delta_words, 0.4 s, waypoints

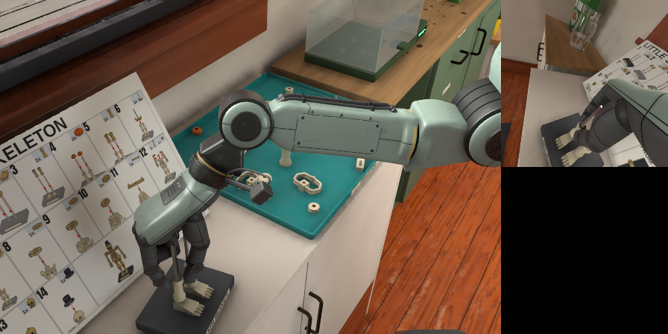R -112 602 486, 3 99 -13, -95 -2 -32, 8, tips 20 36 149, 22 73 151, 8 54 76, -14 52 68. Camera 694, 0 63 78, 100 0 0

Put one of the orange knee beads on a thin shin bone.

R right 1 up 53 open 10t500495500i499508500m500499509r501498508
